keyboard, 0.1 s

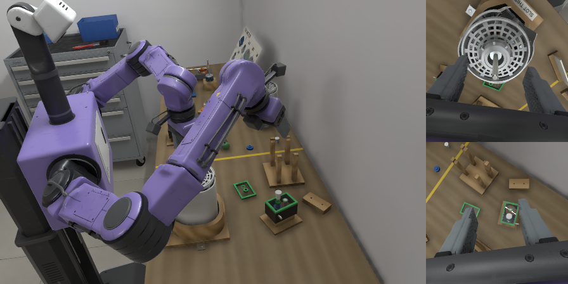R 111 432 701, 37 82 44, 76 0 -65, 58. L -110 514 715, 0 100 0, -54 0 84, 78. Base. Camera 763, -5 55 83, 100 9 0

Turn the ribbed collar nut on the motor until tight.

L> a5 r19 w4
